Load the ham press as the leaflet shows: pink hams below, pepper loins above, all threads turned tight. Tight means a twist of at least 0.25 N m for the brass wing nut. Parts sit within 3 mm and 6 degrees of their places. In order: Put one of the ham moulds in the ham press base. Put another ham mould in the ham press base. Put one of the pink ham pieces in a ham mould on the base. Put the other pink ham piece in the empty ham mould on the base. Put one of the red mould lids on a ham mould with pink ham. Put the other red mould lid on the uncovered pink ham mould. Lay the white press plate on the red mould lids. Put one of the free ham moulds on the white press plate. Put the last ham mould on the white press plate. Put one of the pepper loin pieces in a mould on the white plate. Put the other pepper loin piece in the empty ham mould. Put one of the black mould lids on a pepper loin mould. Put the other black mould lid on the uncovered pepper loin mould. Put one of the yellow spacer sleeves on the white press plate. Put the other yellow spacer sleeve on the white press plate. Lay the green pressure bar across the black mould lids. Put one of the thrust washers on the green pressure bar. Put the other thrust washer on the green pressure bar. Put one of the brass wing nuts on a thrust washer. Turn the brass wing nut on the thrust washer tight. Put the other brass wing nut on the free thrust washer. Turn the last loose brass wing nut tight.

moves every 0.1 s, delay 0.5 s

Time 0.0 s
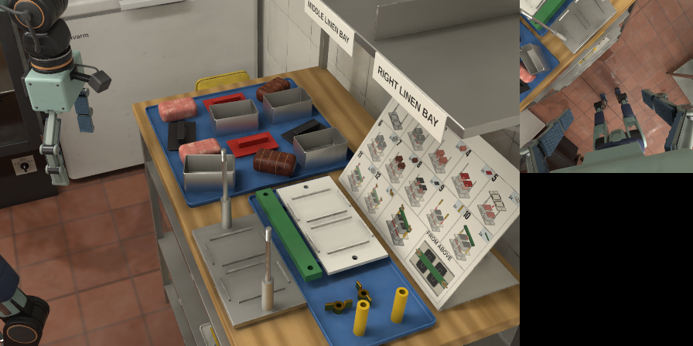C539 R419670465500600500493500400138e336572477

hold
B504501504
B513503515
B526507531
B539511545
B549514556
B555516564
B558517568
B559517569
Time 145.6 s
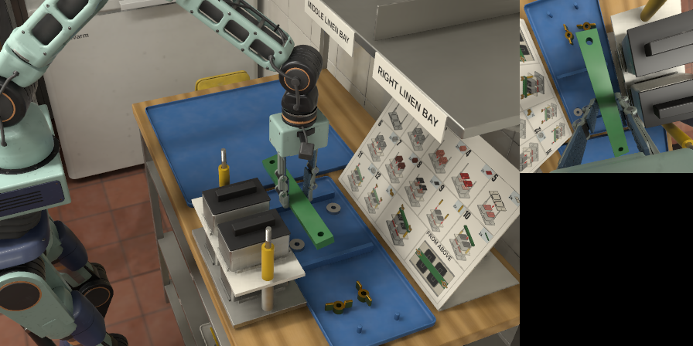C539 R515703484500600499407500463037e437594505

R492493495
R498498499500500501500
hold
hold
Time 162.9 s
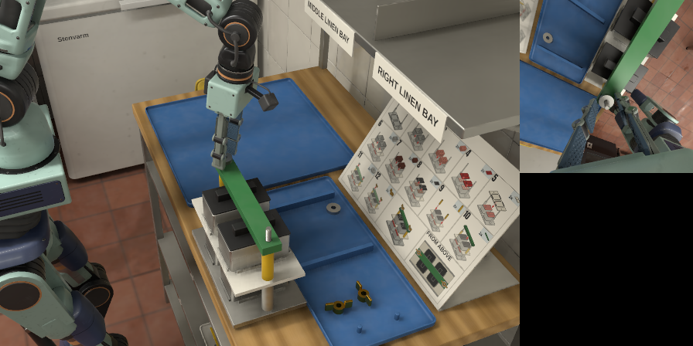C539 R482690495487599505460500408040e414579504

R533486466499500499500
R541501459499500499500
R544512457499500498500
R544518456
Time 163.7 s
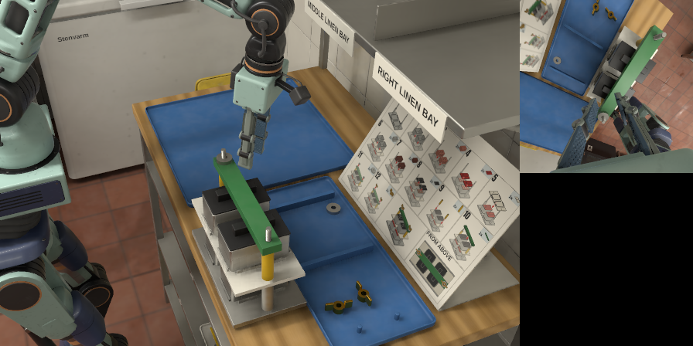C539 R500681478490599504460500408040e426586498

R528548494499500497500
R519552515498500497500
R516545534498500497500
R518538546499500497500
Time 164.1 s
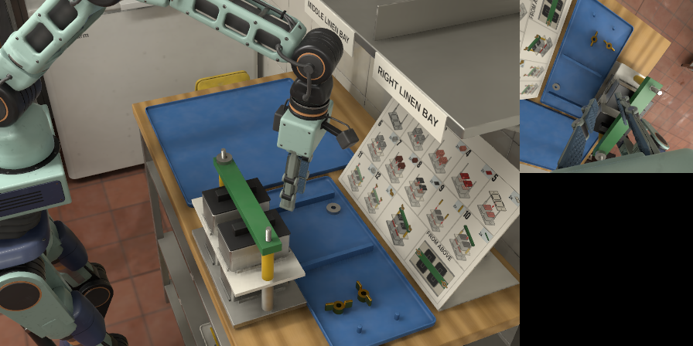C539 R518692461492600504460500408043e444603489

R519531552499500497500
R518526555499500497500
R516521557499500497500
R515518557
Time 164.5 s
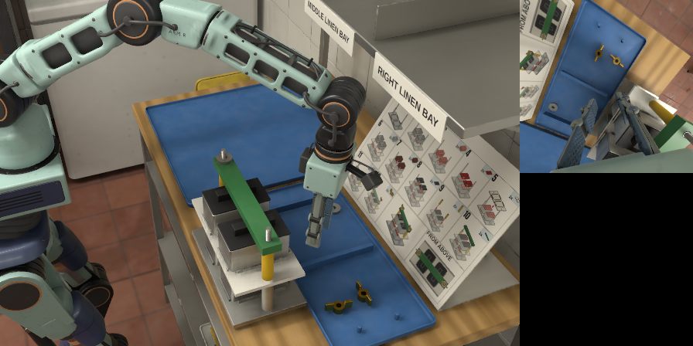C539 R528712465495600502460500408043e453615490

R513516554
R510514548500500499500
R507509535
R504505521
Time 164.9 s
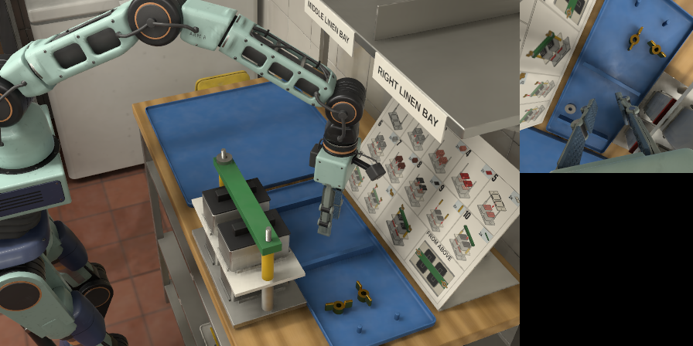C539 R536724489498600501460500408043e457620502

R502502509
hold
R500500500
hold
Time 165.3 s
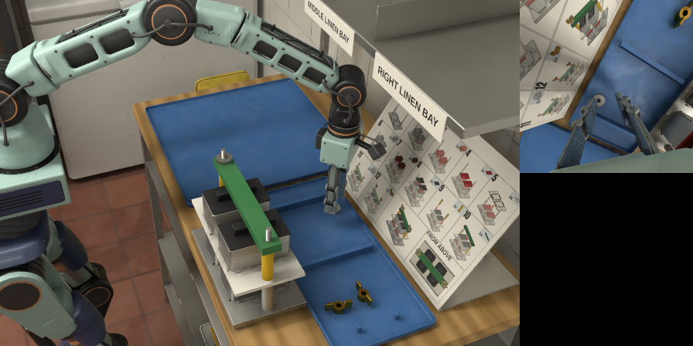C539 R540730510499600500460500408043e460626512

hold
hold
hold
R500509499
R500518499
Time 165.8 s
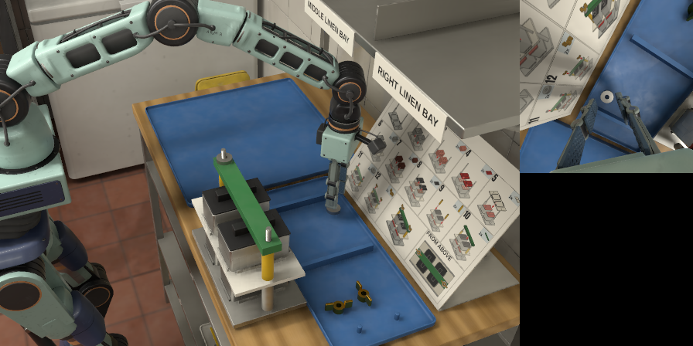C539 R541731512500600500460500408043e460627513

R500519500
R500512501500500499482
R500506500
R499503500
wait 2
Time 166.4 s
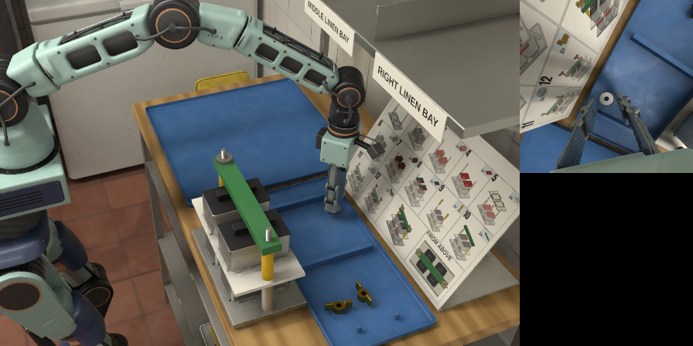C539 R541736512499600500460500408043e461630513

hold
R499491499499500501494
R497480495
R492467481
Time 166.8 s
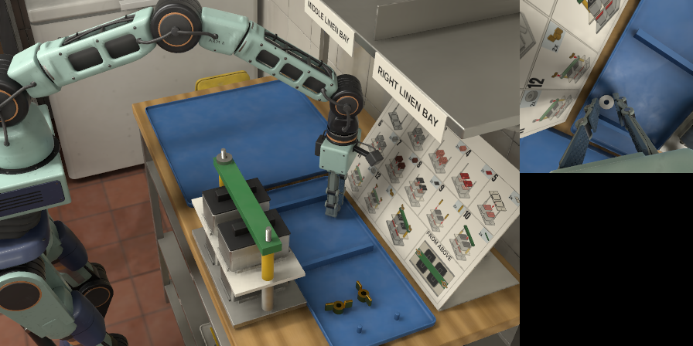C539 R541738512501600500460501408030e461630513

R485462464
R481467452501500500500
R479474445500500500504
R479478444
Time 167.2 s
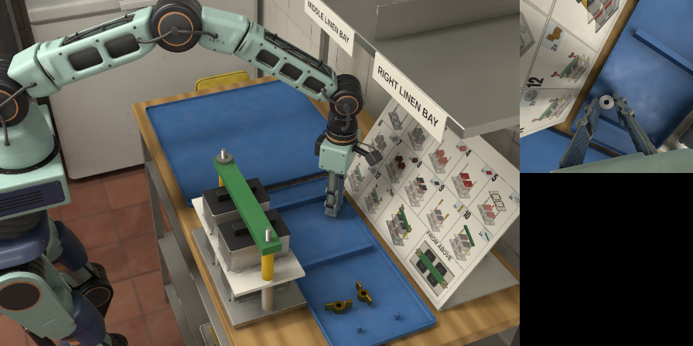C539 R540736511500600500460500408030e460628513

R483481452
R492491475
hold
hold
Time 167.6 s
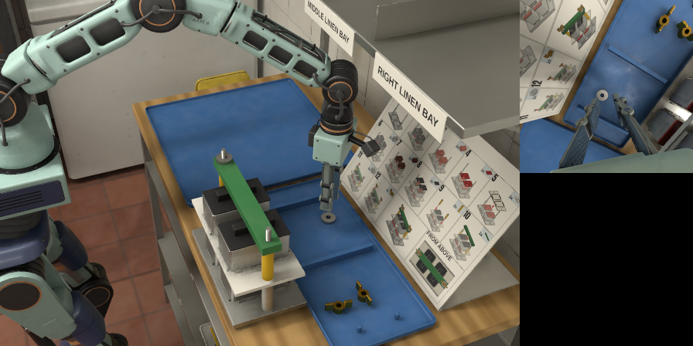C539 R534721495501600500460501408024e453613504

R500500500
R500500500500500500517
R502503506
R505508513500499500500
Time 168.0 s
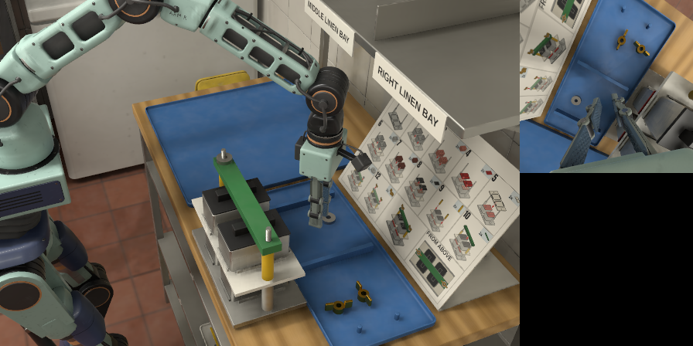C539 R528715479501600500460500408025e450609498

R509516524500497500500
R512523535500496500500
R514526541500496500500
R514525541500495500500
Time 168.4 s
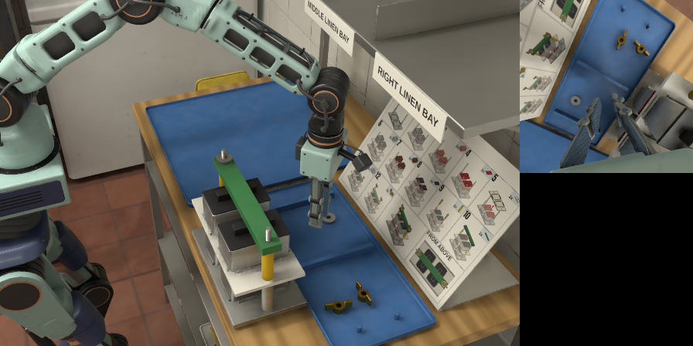C539 R528715479501600500460500408027e451609499

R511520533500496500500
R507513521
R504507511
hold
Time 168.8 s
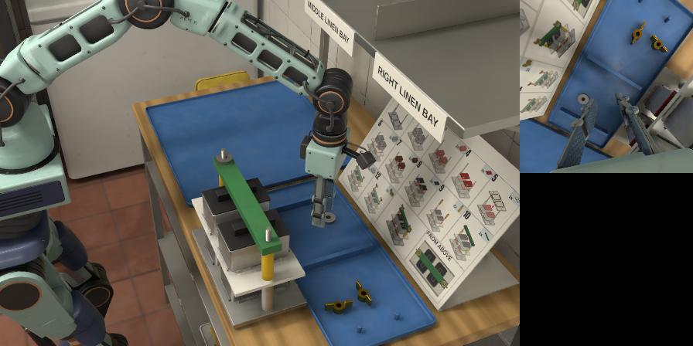C539 R532723491500600500464500407042e455616505

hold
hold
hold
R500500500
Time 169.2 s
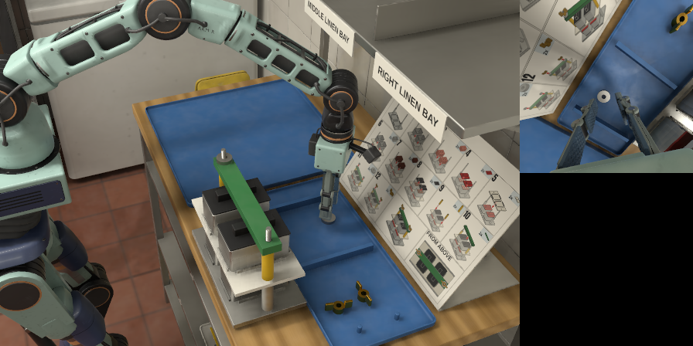C539 R536731504500600500469499405042e458622509

hold
hold
R500509499
R501517499
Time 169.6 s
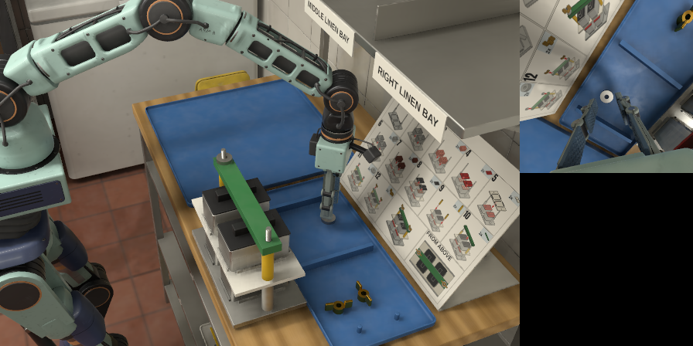C539 R537731504500600500468500405042e458622509

R501518499
R500512500500500500483
R499507500
R500503500
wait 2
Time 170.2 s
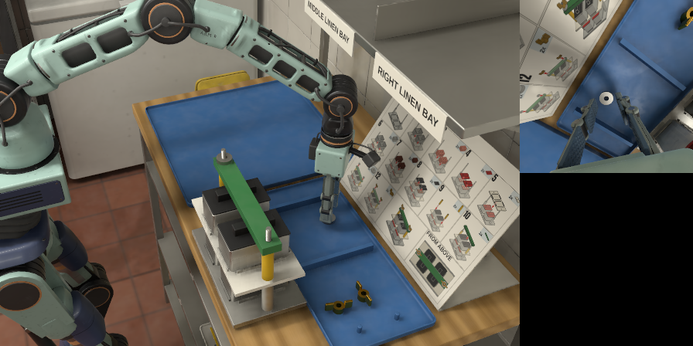C539 R537736504500600500468500405042e460625509

hold
R499492499
R498481496500500500495
R492468486
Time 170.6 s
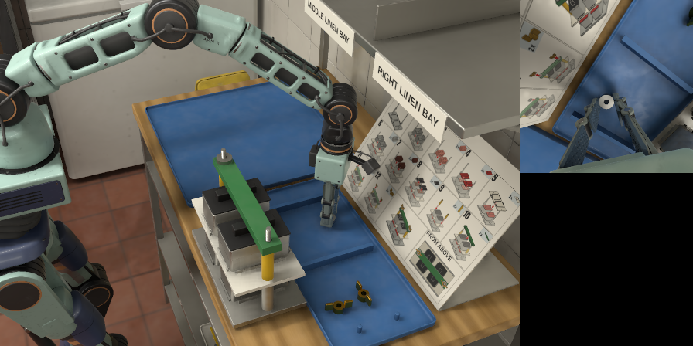C539 R537738504500600500468500405029e460626509

R484461474500501500500
R478461464501502500500
R476466459501502501500
R477467455500502501500
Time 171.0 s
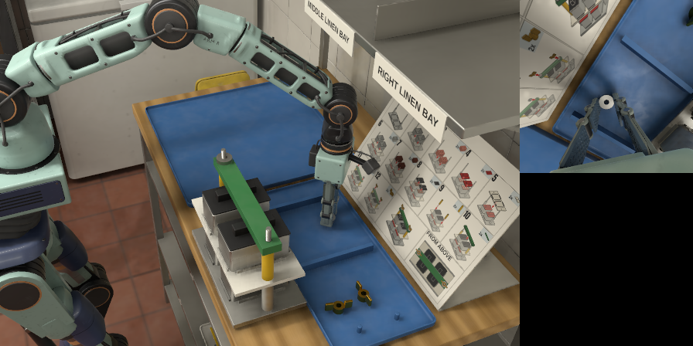C539 R537736504500600500468500405029e459624509

R480466455499502501500
R486462456
R491459457500502501500
R492459457
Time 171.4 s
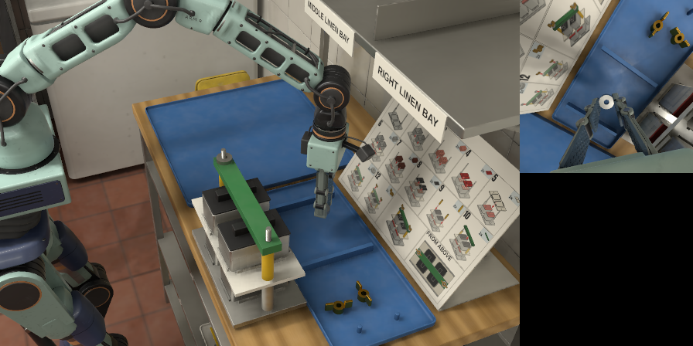C539 R529720491501600500467501406029e450609502

R490460456500502500500
R486463455500502500500
R482468456500502500500
R478476459
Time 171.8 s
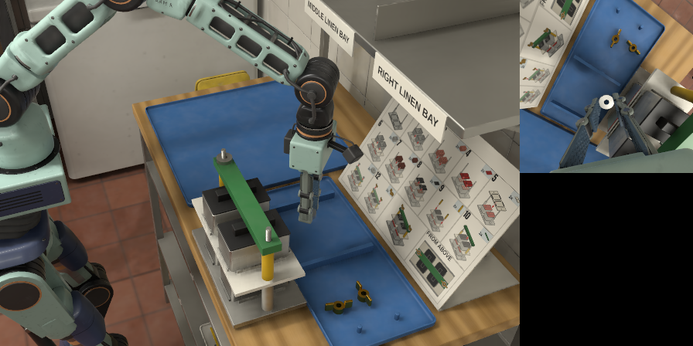C539 R522704472500600500464500407029e443601494

R477483463
R481493474
R487498485
R494500494
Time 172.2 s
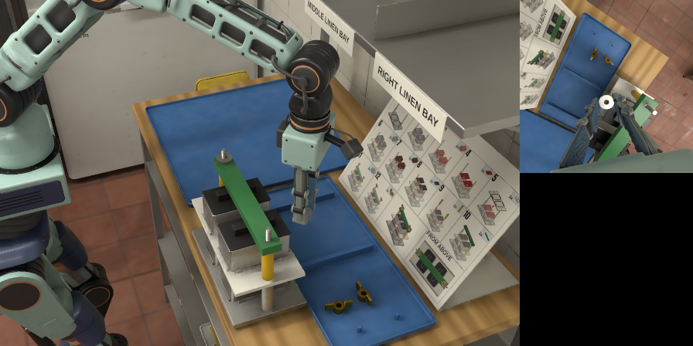C539 R517687452500600501462501408029e438597486

hold
hold
R501500501500501500500
hold
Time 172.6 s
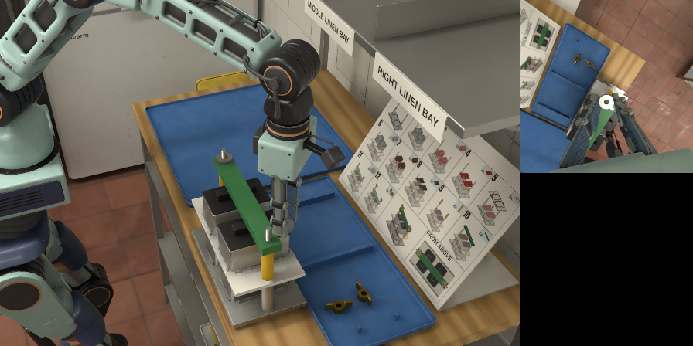C539 R508681438501600501461501408029e434595482

R500500500
hold
hold
R495500504
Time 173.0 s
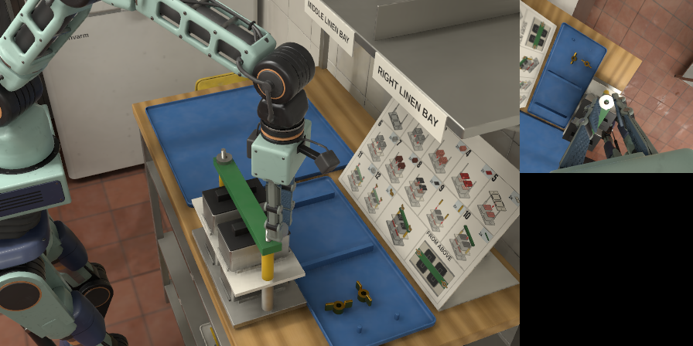C539 R507681437500600500461500408029e433595482

R491500508
R490499509
R492500507500500501500
R496502504
R499503502
